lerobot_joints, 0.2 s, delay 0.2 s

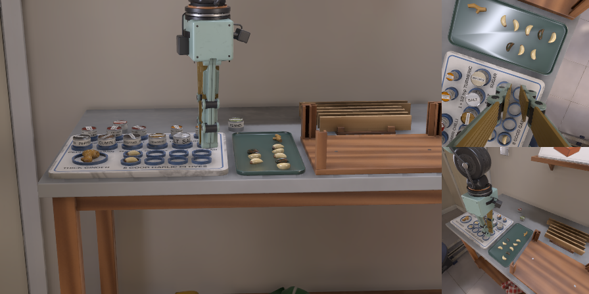R joints 63 51 96 1 35 16, 403 -735 64, 0 2 -100, -98 -18 0, 21. Torso joints 165. Camera -1025 -741 472, 96 -1 -29, -2 -100 -1
{"j1.pos": 63.3, "j2.pos": 50.8, "j3.pos": 95.6, "j4.pos": 0.7, "j5.pos": 34.6, "j6.pos": 15.7, "grip.pos": 12, "t1.pos": 164.9}

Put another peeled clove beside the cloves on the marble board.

{"j1.pos": 66.4, "j2.pos": 54.9, "j3.pos": 85.0, "j4.pos": 0.0, "j5.pos": 40.0, "j6.pos": 12.4, "grip.pos": 12, "t1.pos": 164.9}
